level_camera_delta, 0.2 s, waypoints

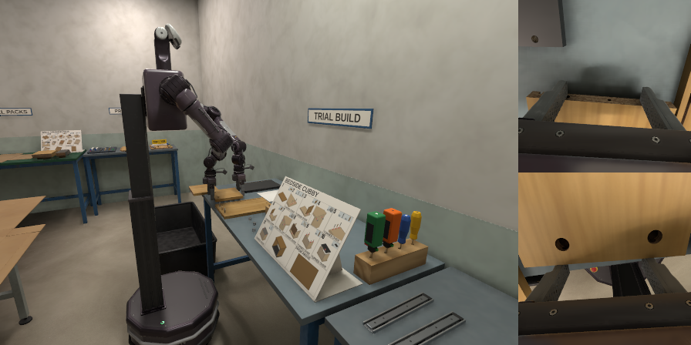R -295 525 1521, -3 100 -1, 35 0 -93, 90. L -119 521 1588, 4 100 1, 35 0 -94, 90. Base. Camera 556, 0 24 97, 100 0 0

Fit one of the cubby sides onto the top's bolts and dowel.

R510493503501500497500 L489496494498502503500 B500500500
